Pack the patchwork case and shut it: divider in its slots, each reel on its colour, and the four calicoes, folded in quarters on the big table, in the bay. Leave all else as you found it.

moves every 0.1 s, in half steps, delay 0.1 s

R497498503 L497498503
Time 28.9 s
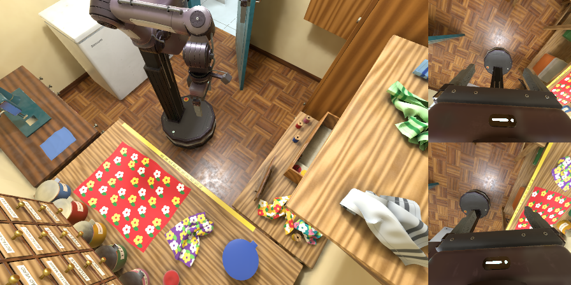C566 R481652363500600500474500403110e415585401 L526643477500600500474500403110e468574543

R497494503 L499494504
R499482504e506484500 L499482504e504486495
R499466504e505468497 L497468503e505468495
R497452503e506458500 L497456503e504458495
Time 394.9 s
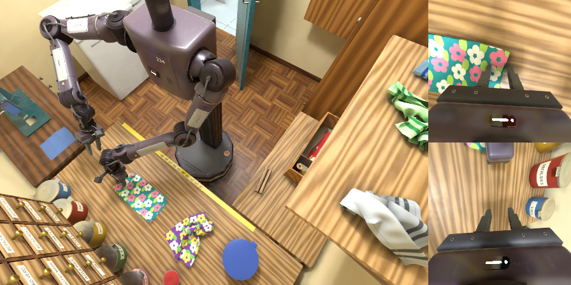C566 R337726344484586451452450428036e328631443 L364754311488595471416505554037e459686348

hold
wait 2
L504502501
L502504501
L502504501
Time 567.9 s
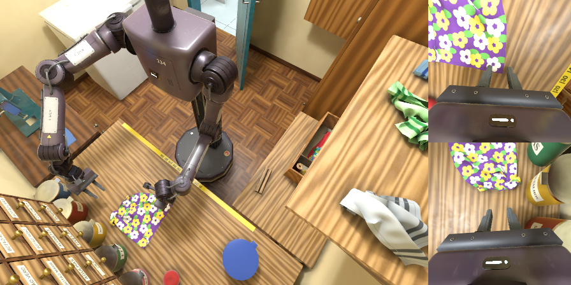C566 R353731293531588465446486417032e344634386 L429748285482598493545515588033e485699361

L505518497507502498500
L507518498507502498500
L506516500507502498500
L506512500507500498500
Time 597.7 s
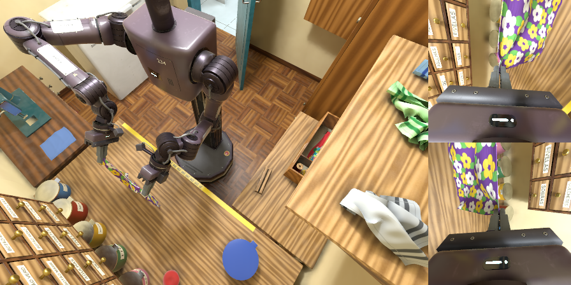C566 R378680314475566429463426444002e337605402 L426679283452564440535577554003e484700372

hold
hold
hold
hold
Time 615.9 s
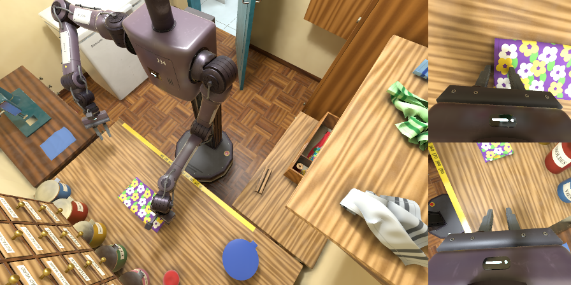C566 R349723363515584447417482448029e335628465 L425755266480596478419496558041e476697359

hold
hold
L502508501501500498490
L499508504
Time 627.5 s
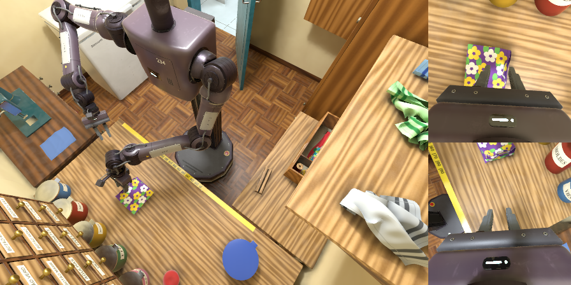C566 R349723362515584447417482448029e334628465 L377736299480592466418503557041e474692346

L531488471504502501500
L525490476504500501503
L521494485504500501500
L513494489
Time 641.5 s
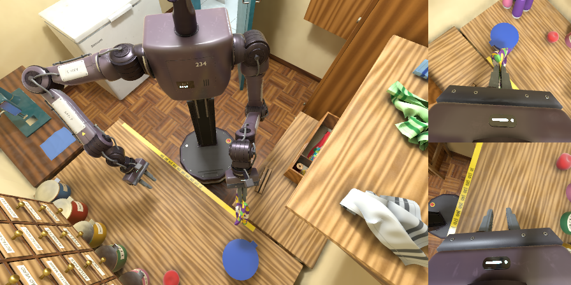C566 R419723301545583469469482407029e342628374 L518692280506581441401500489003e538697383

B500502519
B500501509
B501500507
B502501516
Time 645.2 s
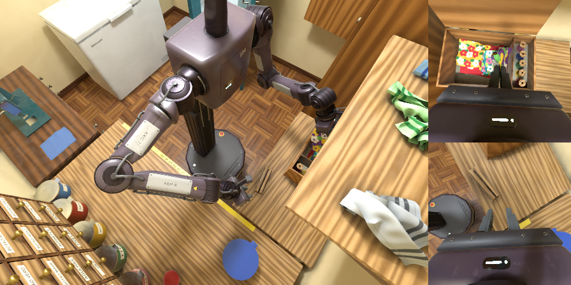C566 R526723292554583509543482411029e422628288 L615694342546581463437500422003e557696432

L525516476
L522518475500498500500
L522520475503498505500
L521522477506498510500
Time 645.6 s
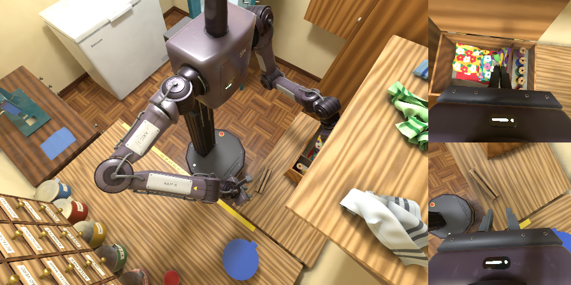C566 R526723292554583509543482411029e422628288 L621698335547581464439500421003e560695429

L519522478509500513500
L519526478509500511500
L519528478509500511500
L518528480509500513500
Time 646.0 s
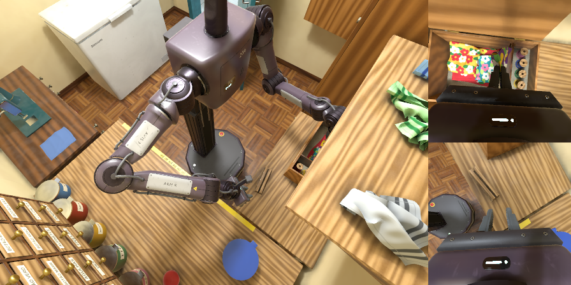C566 R526723292554583509543482411029e422628288 L625703330541586469439500420003e561692419

L515528483510500515500
L510528486510500515500
L507524491511500513500
L504522495509500511500
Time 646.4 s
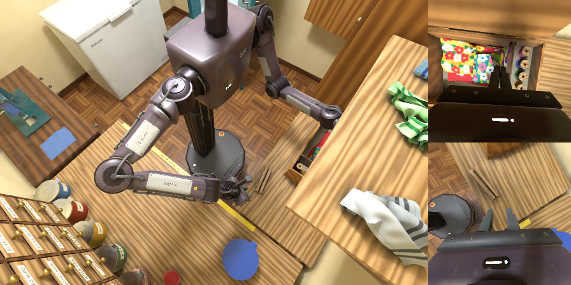C566 R526723292554583509543482411029e422628288 L629711325529593477439499421003e563687410

L503516497506500508500
L500510500504500507500
L499504502
hold
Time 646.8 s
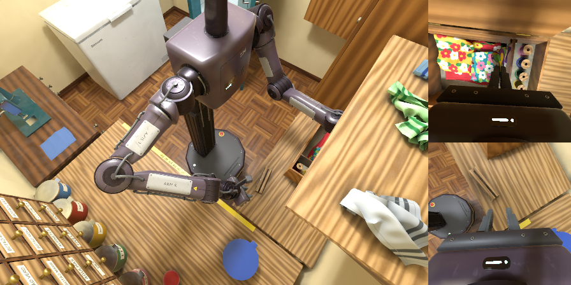C566 R526723292554583509543482411029e422628288 L629714323523596482439500421003e565684405

hold
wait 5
L502502507
L504506509
L505510512501500502500
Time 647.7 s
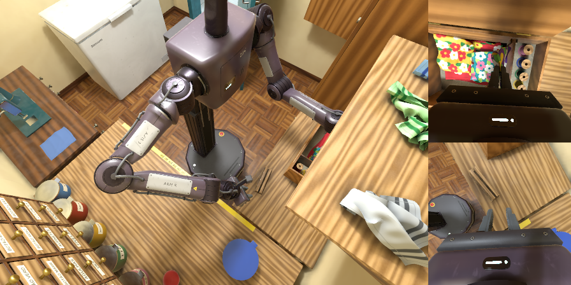C566 R526723292554583509543482411029e422628288 L630715324523596482439500421003e565684405

L509512513501500504500
L510512515499500504500
L512516518
L512518522498500501500
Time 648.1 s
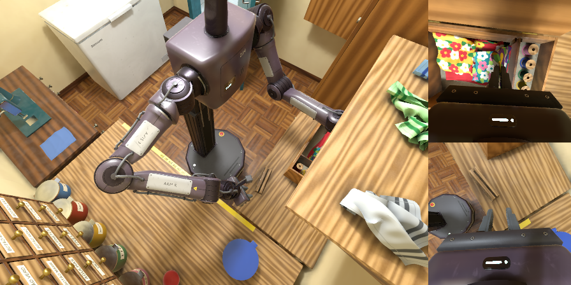C566 R526723292554583509543482411029e422628288 L631717325521596482439499421003e565684405

L514520525495502503500
L514518523
L513518520498500501500
L513518520497500503500
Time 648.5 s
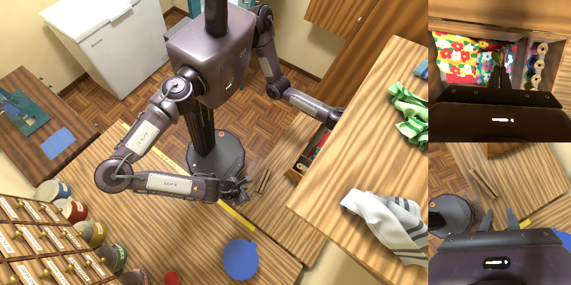C566 R526723292554583509543482411029e422628288 L635722330519596479438496421003e563686407

L513516520
L515516521495502503500
L514516523
L512518522497500503500
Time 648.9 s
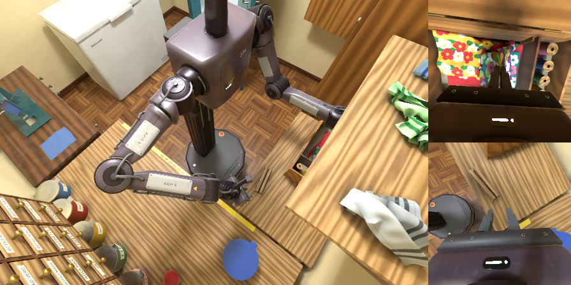C566 R526723292554583509543482411029e422628288 L638726334517596477438492422003e563687408

L514518523497500503500
L514518523495502503500
L512516522
L512516522497500503500
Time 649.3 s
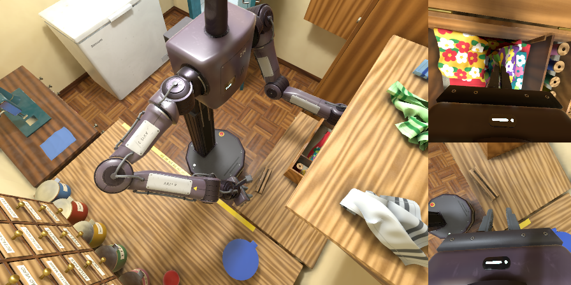C566 R526723292554583509543482411029e422628288 L641731338514596474437489423003e562687409

L515516521495500503500
L513516520
L513516520498502501500
L514516523497502503500
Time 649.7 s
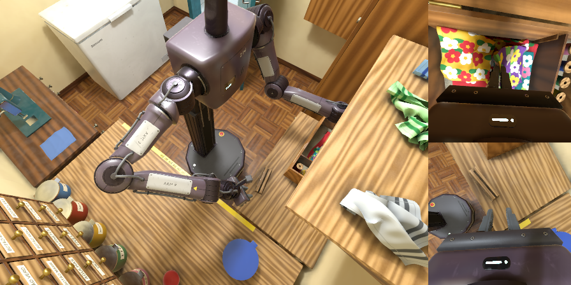C566 R526723292554583509543482411029e422628288 L644735343513595472437486424003e563688410

L516518525495500503500
L514518523495500503500
L511518520497502503500
L508512515497502503500
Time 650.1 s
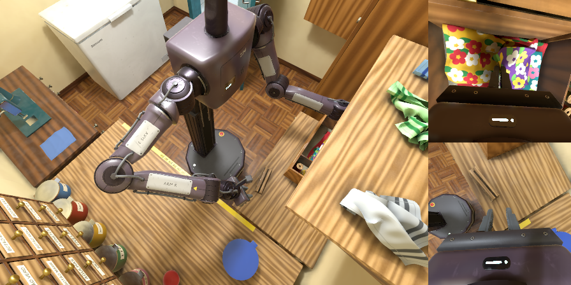C566 R526723292554583509543482411029e422628288 L647739347511595469437483425003e564687410

L505510512495500503500
L504508507
L502506507498500501500
hold
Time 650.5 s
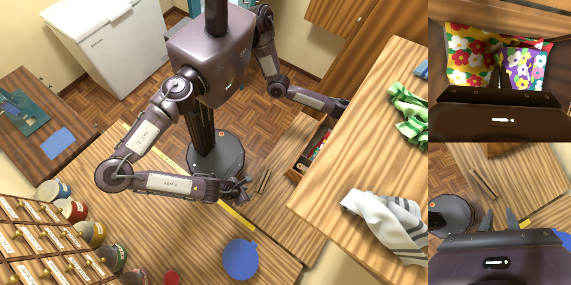C566 R526723292554583509543482411029e422628289 L649742349509594467436479426003e565687410

L501498504
hold
hold
L499498502500502500521
hold
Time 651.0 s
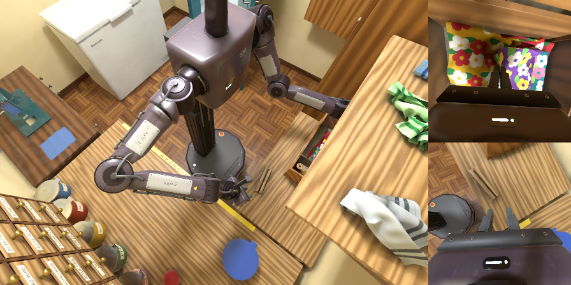C566 R526723292554583509543482411029e422628289 L650742350508594466436479426003e565686410

L501498504
hold
L499498504501500498500
L499498504
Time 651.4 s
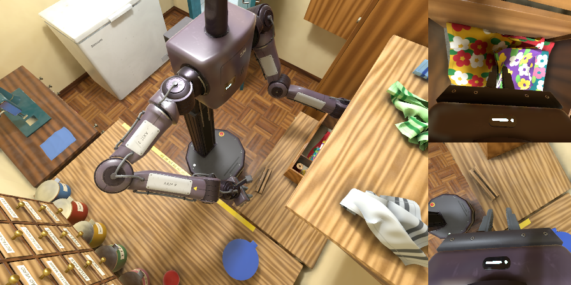C566 R526723292554583509543482411029e422628289 L650742350508594466436479426018e565686410

hold
hold
hold
hold
L503498505502498499500
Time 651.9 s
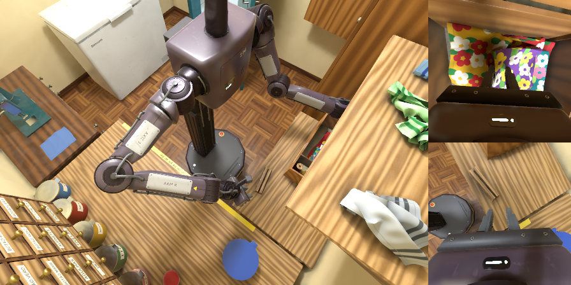C566 R526723292554583509543482411029e422628288 L650742350509594467435480426024e565687411

L504496507505498497500
L507494512508498494500
L508492517510496493500
L506484516508494492500
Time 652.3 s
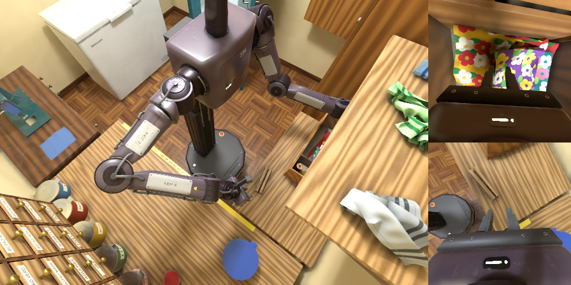C566 R526723292554583509543482411029e422628288 L651741351512595472436486424024e566687412

L501476511507496491500
L497468510506498493500
L494458507504498495500
L490454506502498494500
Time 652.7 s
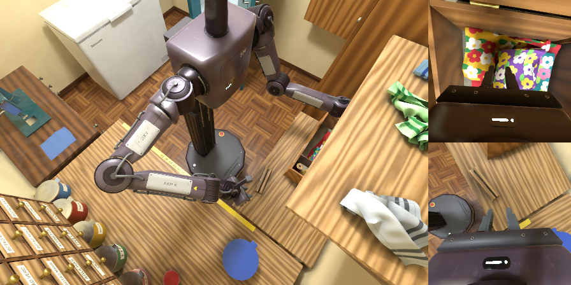C566 R526723292554583509543482411029e422628289 L652735353518596477438493422024e565688415

L486454504500498494500
L483454501498498491500
L478454498497500489500
L472452496495500488500
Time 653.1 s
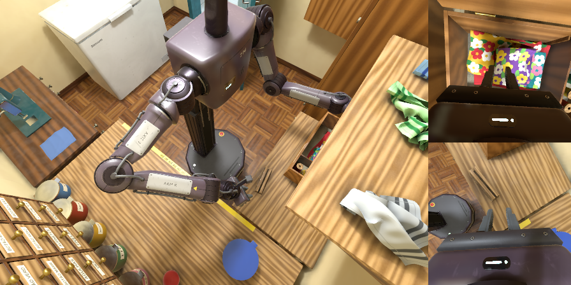C566 R526723292554583509543482411029e422628288 L649727353524594477439496421024e562691417

L472452496495498488500
L474456497495498488500
L480464498496498491500
L485474500498500493500
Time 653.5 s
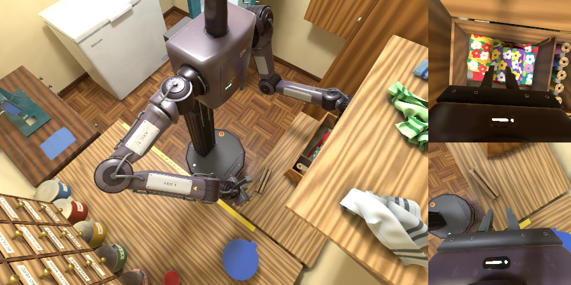C566 R526723292554583509543482411029e422628288 L642715352534591474439500420024e558694421

L491482502497500495500
hold
hold
L499498502
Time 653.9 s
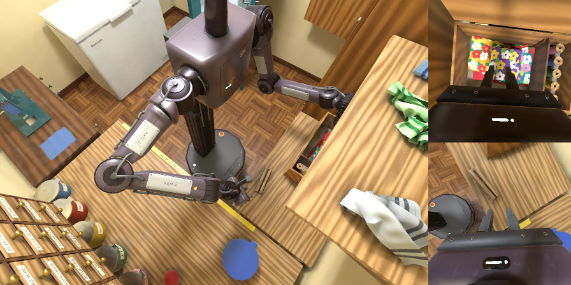C566 R526723292554583509543482411029e422628288 L641712352536589473440500420024e557695423

hold
L499498502500500500504
L500492500497500497500
L499482498492500492512
L498474491488500484500
L499466487485500481514
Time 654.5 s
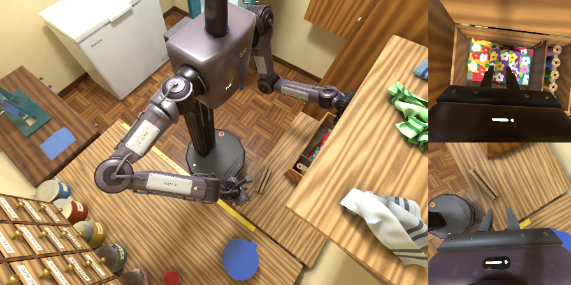C566 R526723292554583509543482411029e422628288 L641710351539587471439500420033e556695423

L500458485481500478500
L501452484480500474511
L501450482479500473500
L501450482479502473507
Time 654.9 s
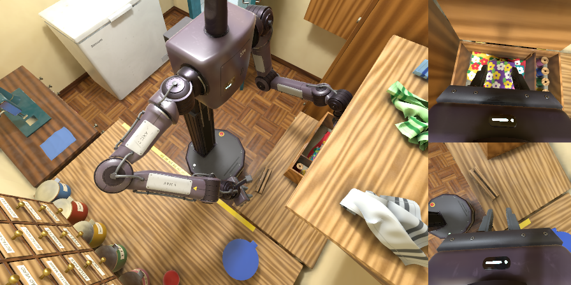C566 R526723292554583509543482411029e422628288 L641702347553575460440500420058e555697430

L502448478480502474500
L504448478480500474507
L508446477479500473500
L508448477479500473507
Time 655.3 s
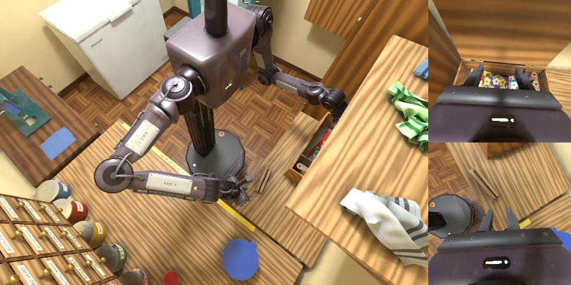C566 R526723292554583509543482411029e422628288 L641690341566555449439500421072e559696438

L509444476479500473500
L508444477480500474504
L508450479482500476500e521490500
L506458485485500481500
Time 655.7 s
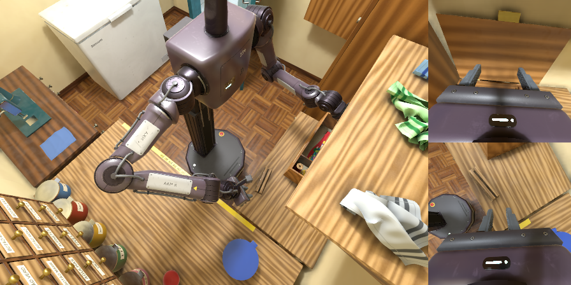C566 R526723292554583509543482411029e422628288 L644678336575532443439500421083e563694441

L505468491489500487500
L502478494493500490500
L499490498495500495500
L499496502498500499503
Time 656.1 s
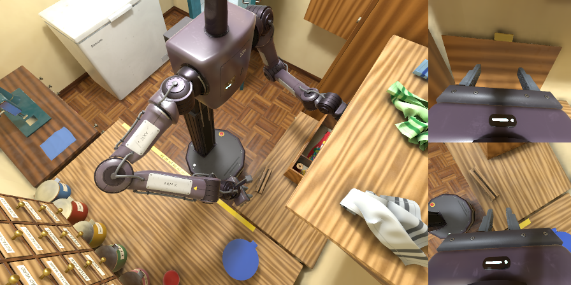C566 R526723292554583509543482411029e422628288 L645671332578519440439500421083e565693441

hold
hold
hold
hold
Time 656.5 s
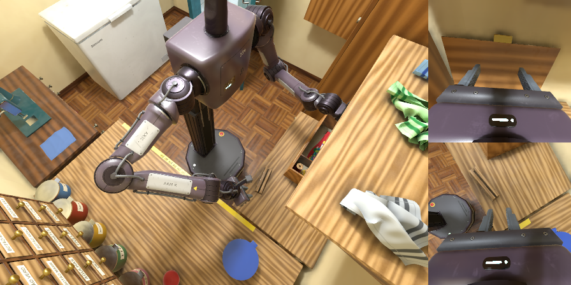C566 R526723292554583509543482411029e422628288 L645671332578518440439500421086e565693441

hold
L505494497499500498500
L511490491497500495497
L519484485495500495500
L524478480494500492500
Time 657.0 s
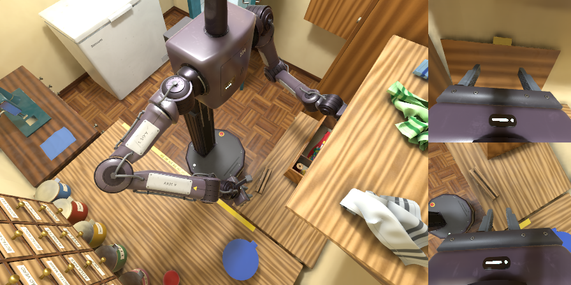C566 R526723292554583509543482411029e422628288 L646670330579515440439500421086e566693440

L530476475494500492500
L533474472492500492500
L535476471494500492500
L535482472497500495500
